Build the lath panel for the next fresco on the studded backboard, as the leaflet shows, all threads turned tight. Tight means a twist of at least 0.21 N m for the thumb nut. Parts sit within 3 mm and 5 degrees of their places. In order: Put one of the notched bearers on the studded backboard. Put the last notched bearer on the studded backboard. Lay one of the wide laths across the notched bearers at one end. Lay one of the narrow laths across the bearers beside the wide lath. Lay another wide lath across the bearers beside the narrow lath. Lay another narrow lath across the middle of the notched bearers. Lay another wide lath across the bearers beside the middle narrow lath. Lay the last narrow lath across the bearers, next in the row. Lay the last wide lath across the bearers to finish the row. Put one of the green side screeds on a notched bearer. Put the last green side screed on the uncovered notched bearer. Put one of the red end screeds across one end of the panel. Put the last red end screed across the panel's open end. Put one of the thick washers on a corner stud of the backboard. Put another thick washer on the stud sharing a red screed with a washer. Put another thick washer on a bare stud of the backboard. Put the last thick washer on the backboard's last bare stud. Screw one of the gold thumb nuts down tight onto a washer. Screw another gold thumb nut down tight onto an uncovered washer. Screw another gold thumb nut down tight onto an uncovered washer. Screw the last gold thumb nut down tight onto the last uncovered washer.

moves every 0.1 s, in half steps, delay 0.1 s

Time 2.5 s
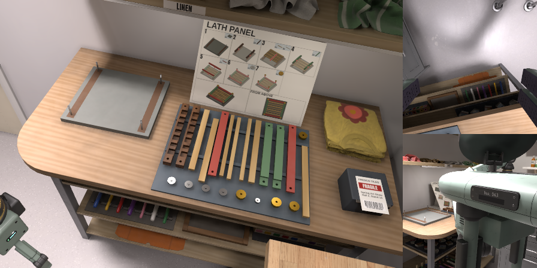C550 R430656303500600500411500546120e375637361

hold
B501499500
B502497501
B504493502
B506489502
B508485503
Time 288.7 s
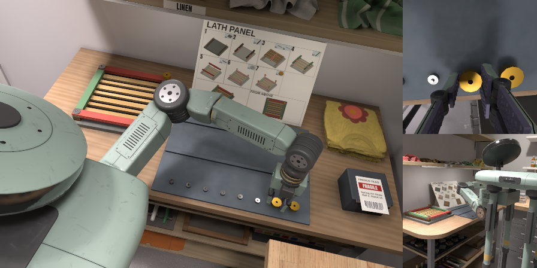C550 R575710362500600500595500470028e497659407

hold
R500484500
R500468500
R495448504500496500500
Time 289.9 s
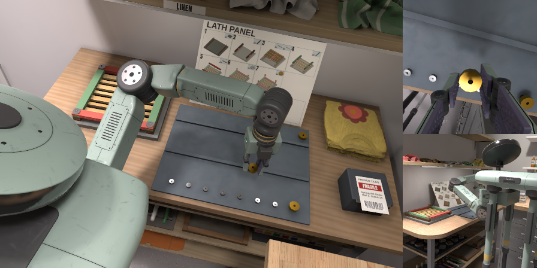C550 R551692385501600500599499512028e467649415

R416502575501458502500
R419500576501456502500e403502512
R417500577500454500500
R417500577498454501500
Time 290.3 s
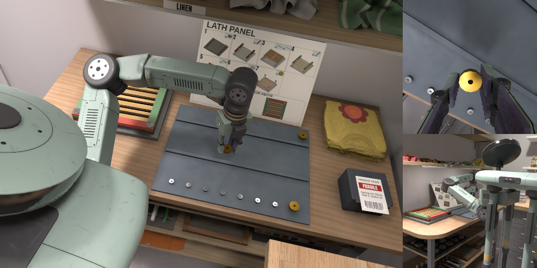C550 R533693401501600500590499544028e446649418

R416500575501454502500
R417500577501452502500
R417500577501452502500
R417500577501452502500e423506482
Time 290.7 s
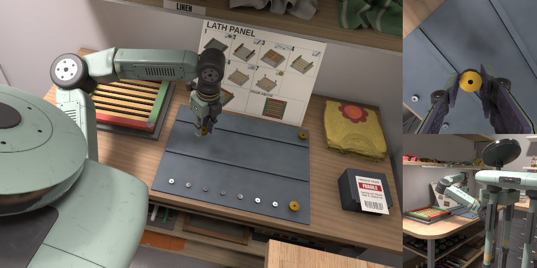C550 R517693415501600500573500569028e431649416

R417500577501452502500
R417500577500452500500
R417500577500452500500
R415500578501452502500
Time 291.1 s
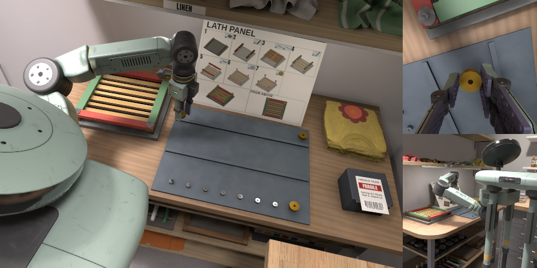C550 R497693433501600500540500592028e412650410

R415498578501452502500
R418498575501452502500e461504479
R418500575500454500500
R419502576500456500500
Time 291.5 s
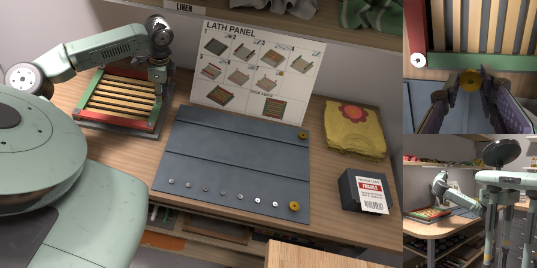C550 R479693450500600499505501600028e403651405

R419500576503456501500
R418498575503456501500
R417498577501456502500
R417500577501458502500
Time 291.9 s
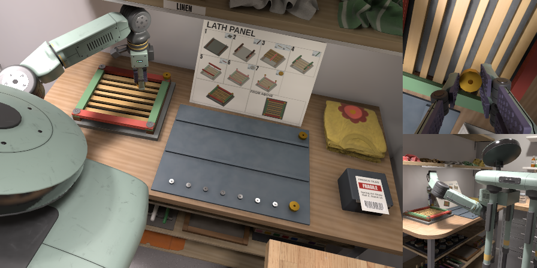C550 R461692466500600499472501596028e400651403

R417500577503460501500
R418500575503464501500
R417500577501464502500
R426502572501468502500
